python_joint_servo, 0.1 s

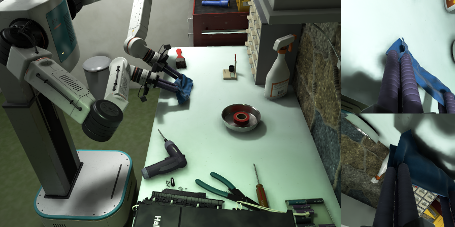R joints 57 27 82 123 -55 122 146, 555 -1 72, 92 -3 -39, -39 4 -92, 9. L joints 102 40 45 132 -138 -87 25, 559 140 49, 76 0 -64, 56 -50 66, 9. Torso joints 735. Camera 690 -1130 808, -12 79 -61, 99 9 -7
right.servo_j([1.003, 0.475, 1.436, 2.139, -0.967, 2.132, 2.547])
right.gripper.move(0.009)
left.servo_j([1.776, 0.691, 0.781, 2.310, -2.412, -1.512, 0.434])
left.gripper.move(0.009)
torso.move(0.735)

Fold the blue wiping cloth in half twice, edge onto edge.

right.servo_j([1.005, 0.464, 1.397, 2.145, -1.015, 2.172, 2.506])
right.gripper.move(0.004)
left.servo_j([1.769, 0.689, 0.778, 2.315, -2.416, -1.523, 0.446])
left.gripper.move(0.004)
